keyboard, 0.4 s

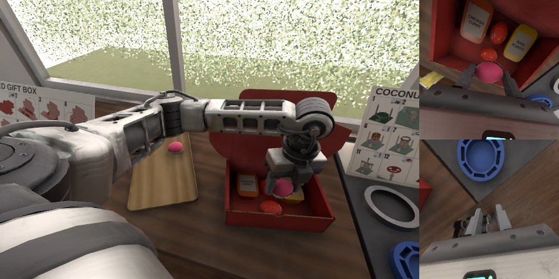R 397 368 7, 12 98 13, 75 0 -66, 31. L 183 395 277, 0 100 0, 99 0 11, 58. Base. Head 42 40. Camera 515, 0 65 76, 100 0 0

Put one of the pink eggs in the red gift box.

L> d54 f1 s11 e10 x4
